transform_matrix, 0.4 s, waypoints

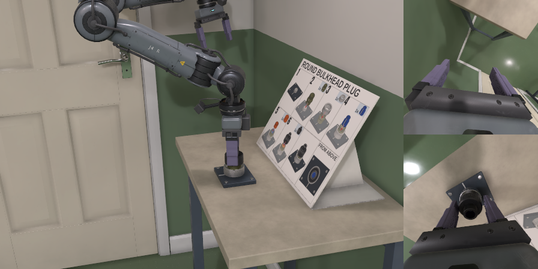R 290 -299 65, 0 0 -100, 50 86 0, 59. L 485 202 277, 16 -15 -98, -99 -5 -16, 94. Base. Camera -233 -1335 584, 36 86 -37, 91 -40 -4
right matrix: -0.864 0.504 0.001 0.290 0.504 0.864 0.000 -0.299 -0.001 0.000 -1.000 0.065; gripper: 0.059
left matrix: 0.024 -0.987 0.161 0.485 -0.987 -0.049 -0.152 0.202 0.158 -0.155 -0.975 0.277; gripper: 0.094
base: 0.000 0.000 0.000

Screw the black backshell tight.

right matrix: -0.993 0.118 0.001 0.292 0.118 0.993 -0.002 -0.299 -0.001 -0.002 -1.000 0.066
left matrix: 0.024 -0.987 0.161 0.485 -0.987 -0.049 -0.152 0.202 0.158 -0.155 -0.975 0.278
